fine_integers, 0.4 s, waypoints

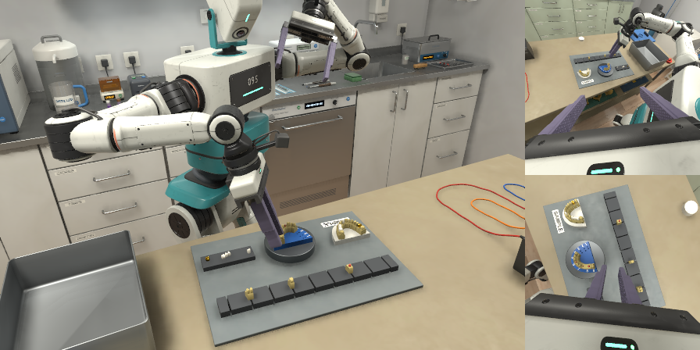R 449 -357 105, 28 15 -95, 45 -89 -1, 28. L 280 57 347, 20 -71 -68, -79 -53 31, 128. Camera 812 -907 594, -51 72 -46, 83 56 -4
44868,-35703,10468,-29382,-7022,-4840,2820,27998,5715,34694,22067,-10032,6896,12800

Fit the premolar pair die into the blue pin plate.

45542,-45109,8546,-26774,-12523,-4742,2820,27998,5710,34688,22079,-10033,6896,12800
